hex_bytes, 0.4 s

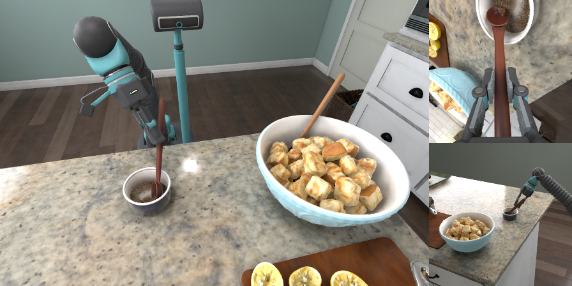R -130 353 413, 45 83 -33, -51 54 68, 16. Camera 1401, 1 67 75, 100 -2 0

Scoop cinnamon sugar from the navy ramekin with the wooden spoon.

8E48AA78A7D486E7B5FFF
